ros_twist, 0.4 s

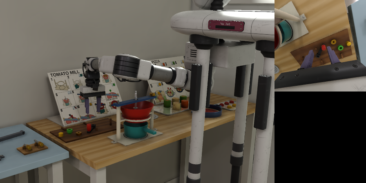R 665 250 129, 0 1 -100, 23 97 1, 46. Base. Camera -654 1184 622, 71 -66 -24, -68 -74 1

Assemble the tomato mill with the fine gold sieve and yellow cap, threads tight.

twist: {linear: {x: 0.067, y: 0.124, z: -0.125}, angular: {x: -0.01, y: -0.02, z: 1.50}}
gripper: {position: 0.046}
cmd_vel: {linear: {x: 0.000, y: 0.000}, angular: {z: 0.000}}
